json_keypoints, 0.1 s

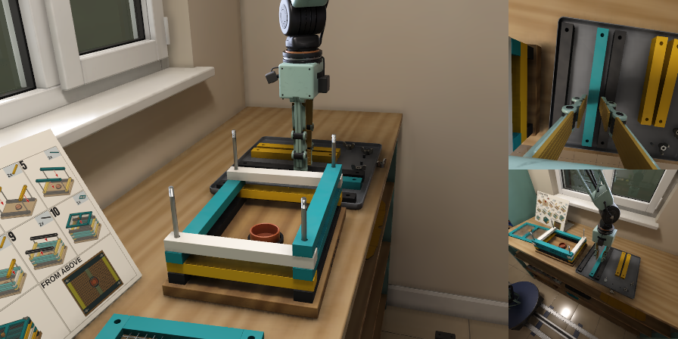R 812 -389 67, 0 0 -100, 48 -87 0, 34. Base. Camera 31 433 492, 71 -60 -37, -66 -75 -5
{"arm": {"points": [812.3, -389.9, 187.0, 799.3, -365.8, 67.1, 825.6, -413.1, 66.9]}, "base": [0.0, 0.0, 0.000]}

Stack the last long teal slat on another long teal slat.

{"arm": {"points": [835.2, -376.9, 179.0, 822.4, -353.0, 59.0, 848.6, -400.3, 59.0]}}
